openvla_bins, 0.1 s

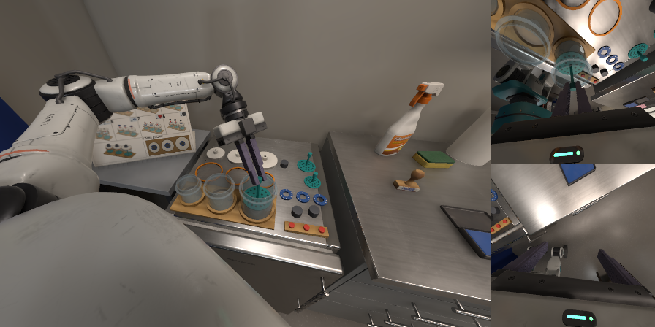R 442 191 139, 0 74 67, 69 49 -54, 128. L 35 41 449, 34 92 20, 81 -39 44, 14. Base. Head 40 42. Camera 479, 0 -74 -67

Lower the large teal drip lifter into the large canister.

128 128 128 128 128 128 255 128 135 134 128 128 128 16 128 128 128 128 128
